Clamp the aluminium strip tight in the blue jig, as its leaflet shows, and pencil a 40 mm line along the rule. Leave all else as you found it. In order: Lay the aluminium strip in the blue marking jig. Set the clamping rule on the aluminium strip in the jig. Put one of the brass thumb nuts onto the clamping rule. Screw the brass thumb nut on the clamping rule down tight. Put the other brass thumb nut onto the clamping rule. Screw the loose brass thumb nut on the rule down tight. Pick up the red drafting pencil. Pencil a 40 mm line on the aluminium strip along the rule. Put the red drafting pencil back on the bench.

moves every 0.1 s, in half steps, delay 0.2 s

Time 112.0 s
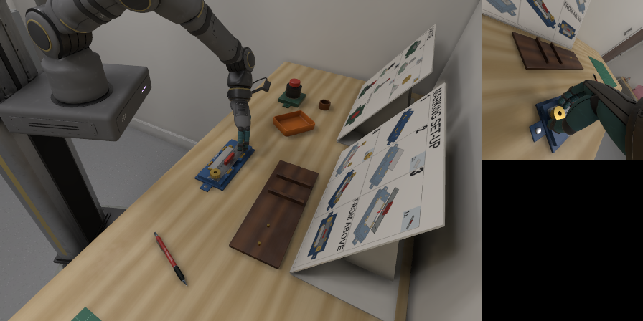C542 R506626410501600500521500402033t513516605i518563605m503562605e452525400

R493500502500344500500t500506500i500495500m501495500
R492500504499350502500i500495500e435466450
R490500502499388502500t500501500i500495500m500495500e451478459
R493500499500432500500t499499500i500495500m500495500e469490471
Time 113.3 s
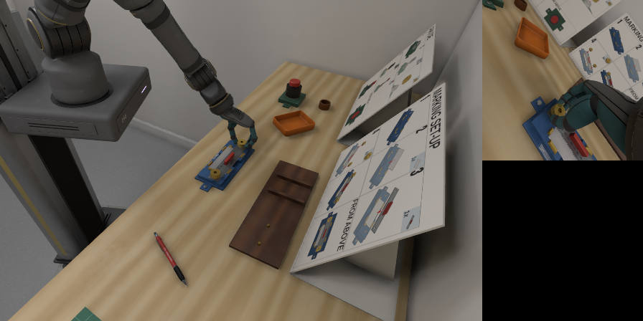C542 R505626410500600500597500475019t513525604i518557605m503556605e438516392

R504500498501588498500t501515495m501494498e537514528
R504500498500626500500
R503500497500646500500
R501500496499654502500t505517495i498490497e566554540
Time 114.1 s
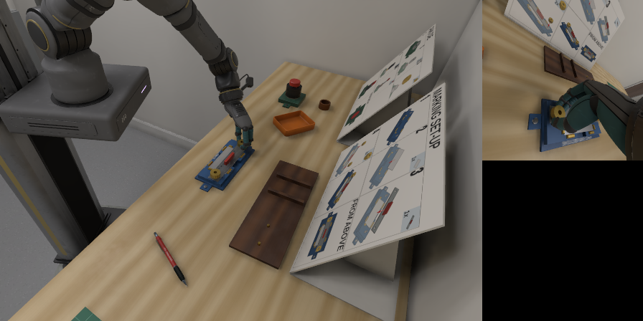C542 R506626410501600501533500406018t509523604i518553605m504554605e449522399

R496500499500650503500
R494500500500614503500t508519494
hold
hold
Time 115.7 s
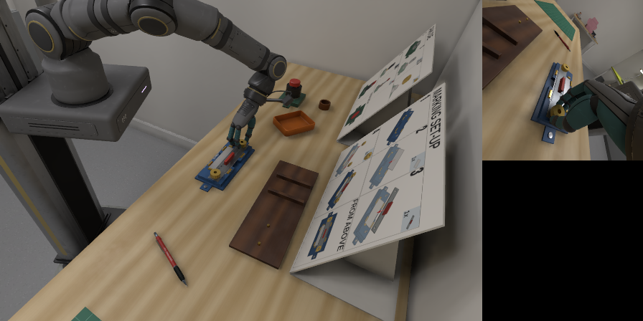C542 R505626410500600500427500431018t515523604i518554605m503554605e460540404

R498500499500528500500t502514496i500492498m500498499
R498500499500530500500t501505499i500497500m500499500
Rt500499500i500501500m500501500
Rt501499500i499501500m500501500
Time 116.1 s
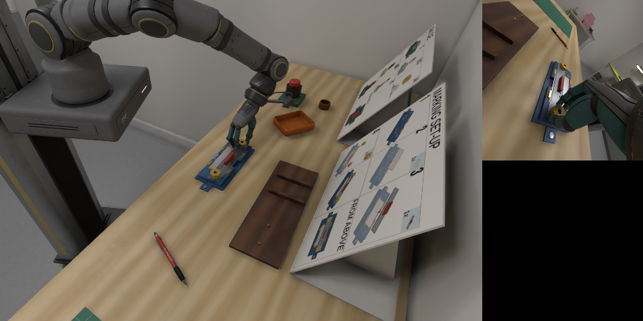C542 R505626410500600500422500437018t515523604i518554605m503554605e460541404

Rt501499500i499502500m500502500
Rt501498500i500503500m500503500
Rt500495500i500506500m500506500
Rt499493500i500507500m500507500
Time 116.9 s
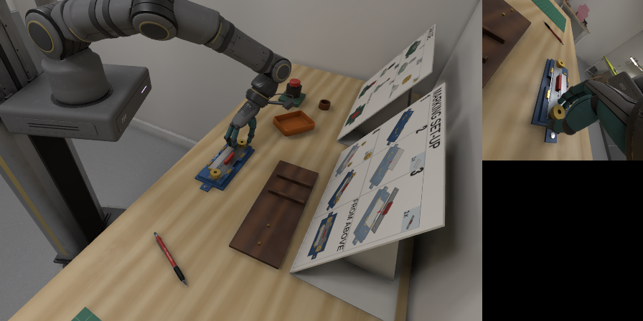C542 R505626410500600500418500442035t514515605i518563605m503563605e460542404

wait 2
Rt500503500i500497500m500497500
Rt500505500i500495500m500495500
Rt500505500i500495500
Rt500505500i500495500m500495500
Rt500505500i500495500m500495500
Ri500495500m500495500
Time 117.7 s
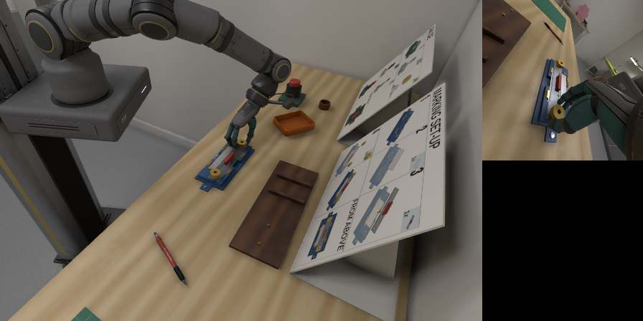C542 R505626410500600500418500442027t513519605i518559605m503559605e460542404

Rt500502500i500495500m500495500
Rt500499500i500499500m500495500
Rt500502499i500497499m500499500
Rt500510498i500493498m500499499
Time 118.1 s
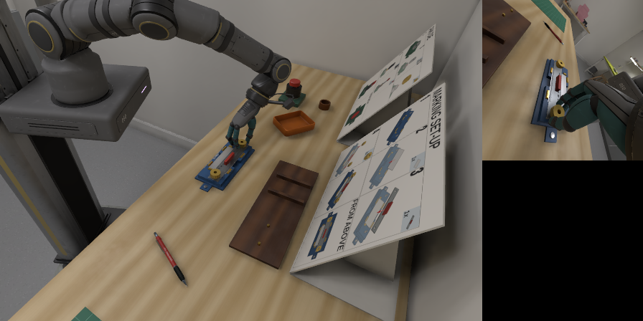C542 R505626410500600500418500442021t513520605i518556606m503553606e460542404

Rt501517496i500489497m500497498
Rt501515496i499490497
R500500500500508500500t501515496i499490497m500495498
R500500497500544500500
R500500497500582500500i499489497
R500498497500582500500t502515495m501495498
Rt504516495
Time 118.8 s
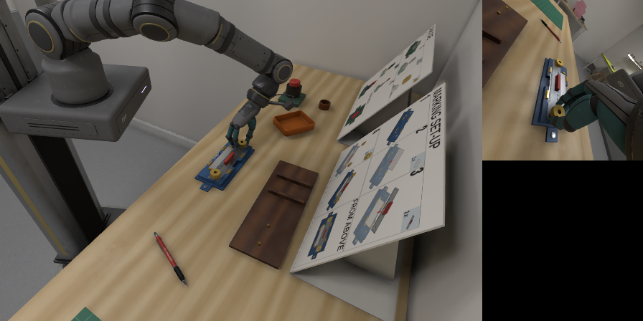C542 R505626410500600500413500450018t512523604i518554606m503554605e461542404

Rt506515496
Rt508517495i499489496
Rt509519495i499488496m500493498
Rt510520494m500493497
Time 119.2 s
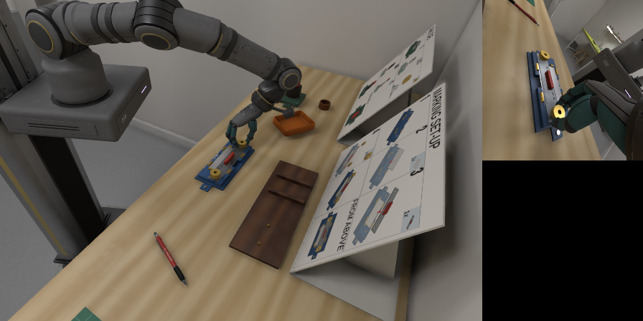C542 R505626410500600500402500478018t508523604i518554606m504554605e461546403

R500500500500504500500i499487496
R500500500500520500500
R500500497500534500500
R500498497500534500500t511520494
hold
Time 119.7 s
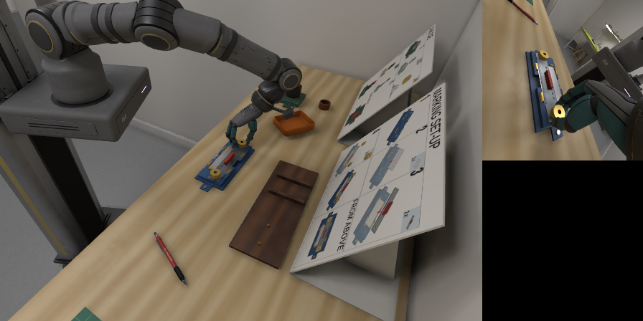C542 R505626410500600500402500480017t508523604i518554606m503553605e461547403

hold
hold
hold
hold
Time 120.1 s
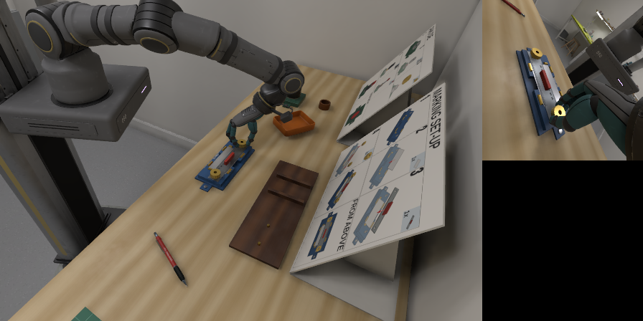C542 R505626410500600499400500494018t513523605i518553606m503554605e461548402

hold
hold
R500498506t498516494m501492497
hold
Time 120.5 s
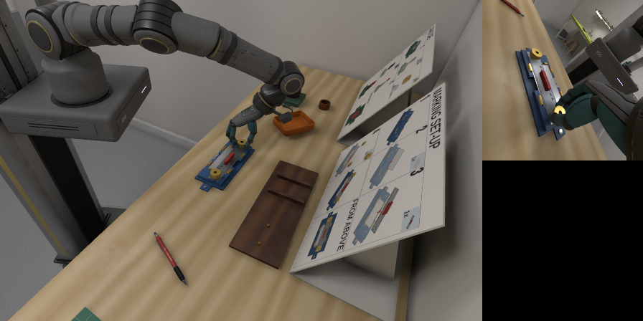C542 R505626409500600499400500495015t519525604i518552605m503554605e461548402

hold
R502498504501516498500t496516494
R500498503501528498500t496512497i499491497m500494498
R500498503503530500500t499504499i500497499m500498499
Rt501500500i500501500m500501500
Rt502499500i500502500
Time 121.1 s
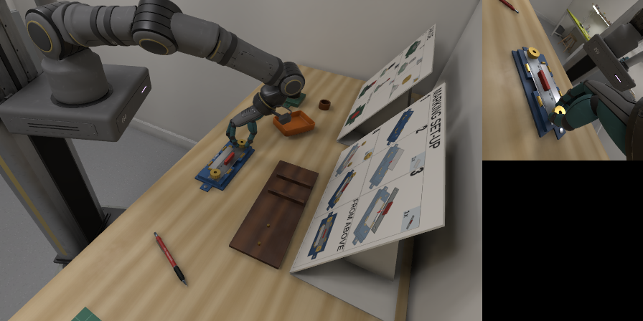C542 R505626409500600500400500504016t517524604i518552605m503554605e461548401

R502500504500504500500t501499500i500502500m500502500
R500500503t501498500i500502500m500502500
Rt499495500i500506500m500505500
Rt496491500i499509499m500507500
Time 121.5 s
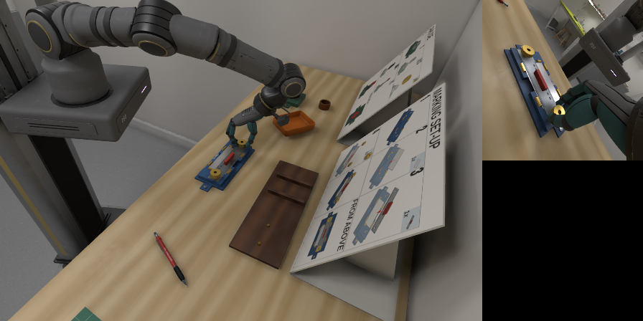C542 R505626410500600500400500509020t519523604i518556606m503556605e461549400

Rt495493500
Rt495496500i500504500
hold
Rt498500500i500499500
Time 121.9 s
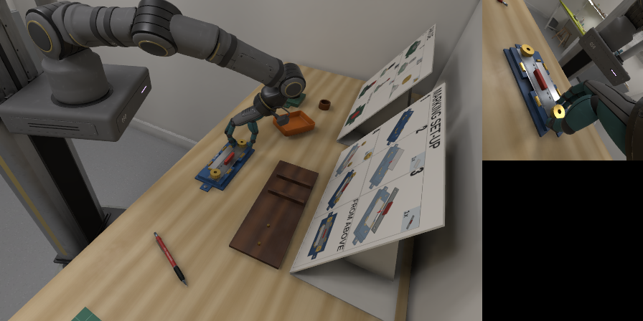C542 R505626410500600500400500509035t516515604i517564605m503563605e461549400

Ri500499500
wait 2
R500480500
R500460500
R500446500
R498446499
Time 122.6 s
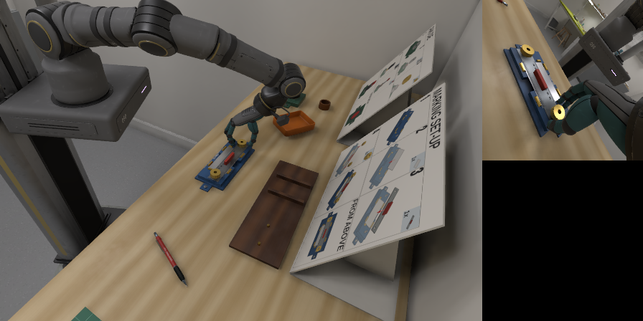C542 R505626410500600500400500509036t513515604i518564605m503564605e461548400

R498462499
R498478499
hold
hold
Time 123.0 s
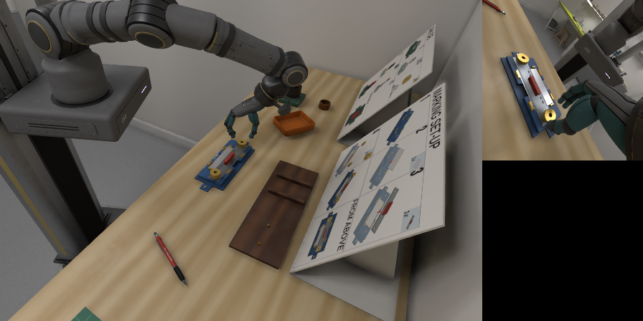C542 R505618410500600500400500509036t513515604i518564605m503564605e459544400

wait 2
Rt500499500i500501500
Rt499494501i499507501m500491496
Rt499485501i497517501m501481483
Rt500478500i496522499m502475467
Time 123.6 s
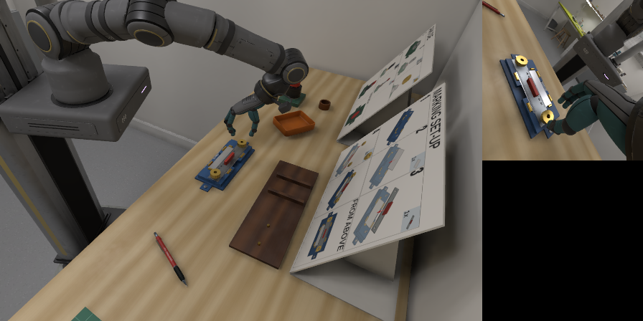C542 R505617410500600500400500509036t513515604i518564605m503563605e459543400

Rt500480498i496518497m502482462
Rm501491476
hold
Rm500499496
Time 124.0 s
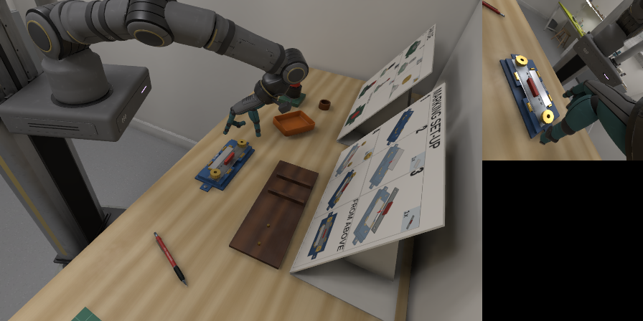C542 R505617410500600500400500509055t513493604i514586605m505537570e459543400

Ri500503499m500500497
R500498497t501501500i500498500
R491494479497494495500t501506501i500493498
R479488454491488489500t501509499i500488492
R462480418483480480500t500512494i500490490
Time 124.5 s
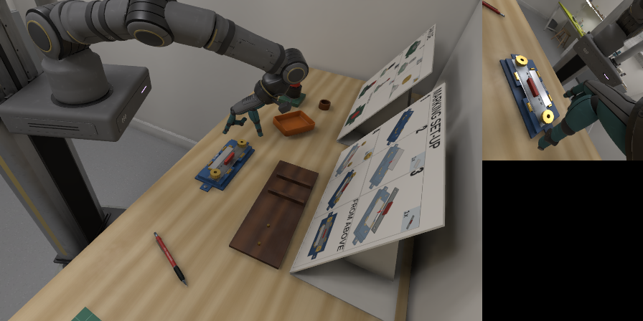C542 R505617410500600500400500509058t512490603i513586605m505536563e459543400

R446476390477474475500t499513487i500491487
R438476369471468473500t499511488i500491492e416398445
R431478358469466474500t500511491i501490495
R431482356470464477500t501510496i501490499
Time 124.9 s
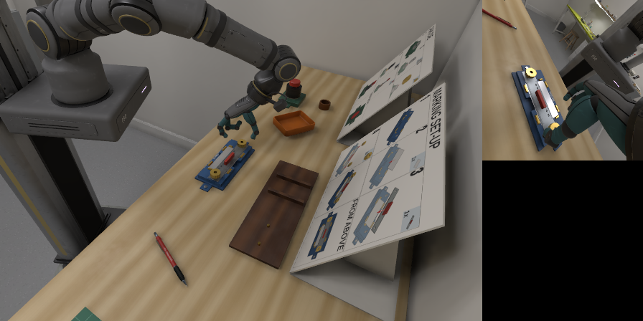C542 R502615401508599494400508501038t513504599i513572596m505536563e454535394

R432484354469466481500t501510499i500495500
R433490352471466488500t501510499i500495500
R435494351471468494500t500503500i500499500
R436502352472468500500t500503498i501492497m500500498
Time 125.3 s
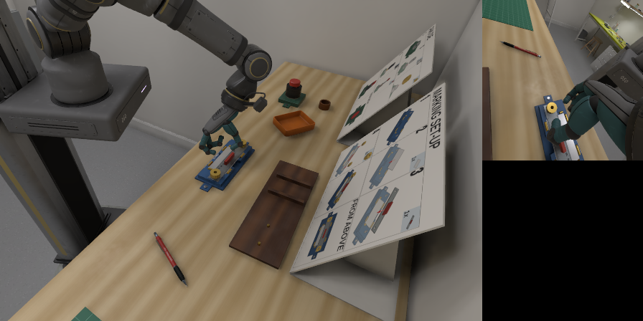C542 R491612377525595480404520479018t514517591i514560592m505536563e438519387

R439510352471470504500t500496500i500497500m500500499
R439524355472470508500t500501500
R442538357473472511500t500502500i500498500
R444552362475474511500t501512497i502490496m500500498e492532462
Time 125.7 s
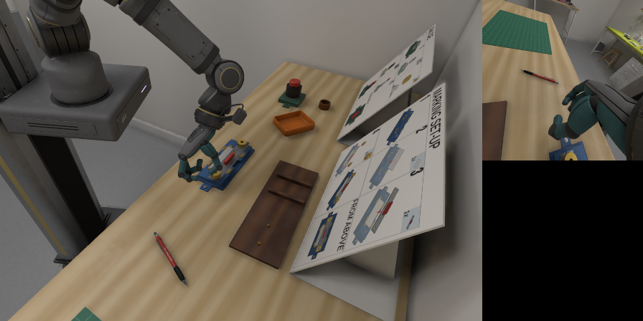C542 R483612357529591472409518463012t514520590i515555590m505536561e433515386

R447564370475476511500t501502500i500501500m500500501e499544457
R455562389479480509500
R465556411482482506500
R476538441
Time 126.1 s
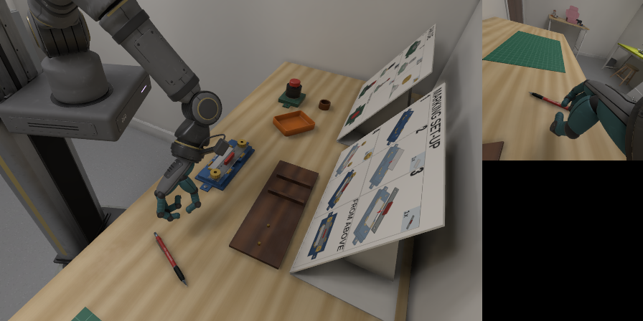C542 R474618336529589464414507449004t514526589i516550589m505536561e431519381

hold
R496510486496496502500
hold
hold
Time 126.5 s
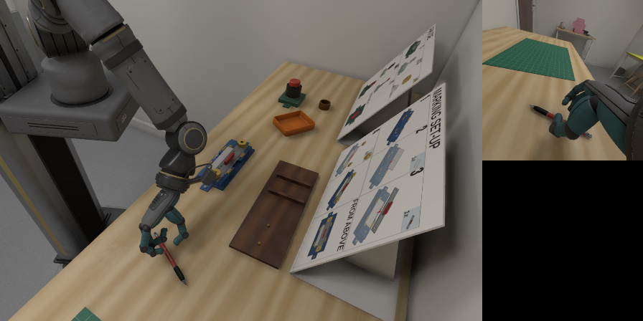C542 R470625325529587460418501442011t515523590i515556591m505536562e431524377

hold
hold
hold
hold
R501500498
